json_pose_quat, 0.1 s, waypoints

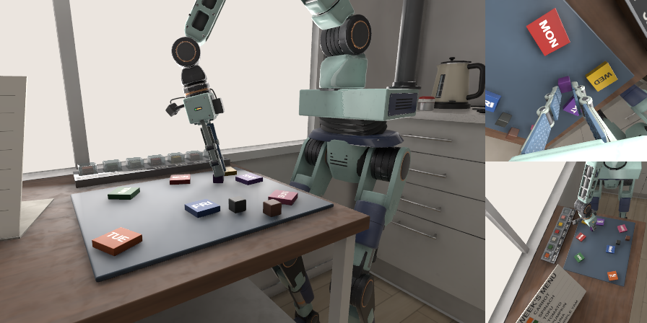R 420 -107 50, -18 17 -97, -71 -71 0, 24. Base. Camera 868 475 235, -66 -72 -23, -74 68 0
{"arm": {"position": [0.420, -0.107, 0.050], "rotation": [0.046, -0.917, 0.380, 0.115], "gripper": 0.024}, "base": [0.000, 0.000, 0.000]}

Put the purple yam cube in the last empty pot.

{"arm": {"position": [0.413, -0.114, 0.070], "rotation": [0.045, -0.919, 0.375, 0.115], "gripper": 0.000}}
